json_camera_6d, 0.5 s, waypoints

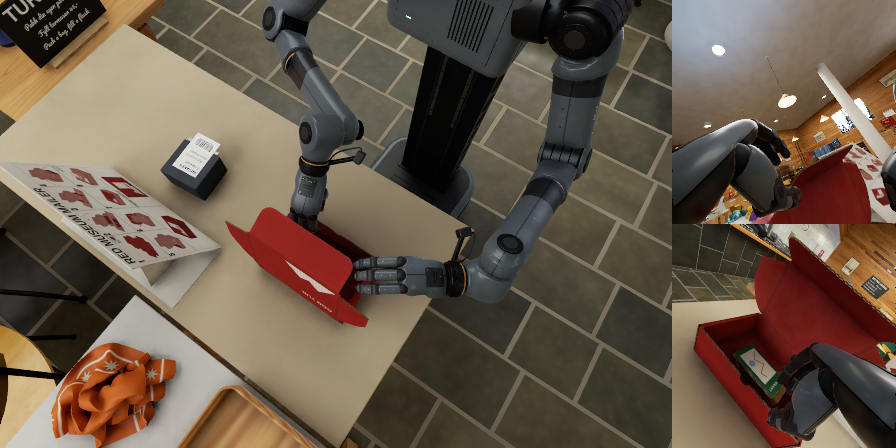R -48 -16 974, 3 37 93, -36 87 -34, 33, tips 17 21 123, 26 72 125, 6 67 124, -15 71 122. L 61 86 765, -86 8 51, 51 13 85, 41, tips 17 -19 123, 26 -76 125, 6 -76 124, -15 -76 121. Base. Camera 1821, -4 -35 -93
{"right": {"position": [-0.048, -0.016, 0.974], "rotation": [0.933, 0.320, -0.162, -0.357, 0.871, -0.337], "gripper": 0.033, "thumb": [0.017, 0.021, 0.123], "index": [0.026, 0.072, 0.125], "middle": [0.006, 0.067, 0.124], "ring": [-0.015, 0.071, 0.122]}, "left": {"position": [0.061, 0.086, 0.765], "rotation": [-0.007, -0.988, 0.153, 0.513, 0.128, 0.849], "gripper": 0.041, "thumb": [0.017, -0.019, 0.123], "index": [0.026, -0.076, 0.125], "middle": [0.006, -0.076, 0.124], "ring": [-0.015, -0.076, 0.121]}, "base": [0.000, 0.000, 0.000]}

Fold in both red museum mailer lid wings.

{"right": {"position": [-0.142, -0.066, 0.956], "rotation": [0.994, 0.063, -0.084, -0.100, 0.816, -0.569], "gripper": 0.042, "thumb": [0.017, 0.019, 0.124], "index": [0.026, 0.075, 0.125], "middle": [0.006, 0.075, 0.125], "ring": [-0.015, 0.075, 0.121]}, "left": {"position": [0.107, 0.100, 0.726], "rotation": [-0.210, -0.974, -0.089, 0.545, -0.192, 0.816], "gripper": 0.040, "thumb": [0.017, -0.019, 0.123], "index": [0.026, -0.075, 0.125], "middle": [0.006, -0.075, 0.125], "ring": [-0.015, -0.076, 0.121]}, "base": [0.000, 0.000, 0.000]}
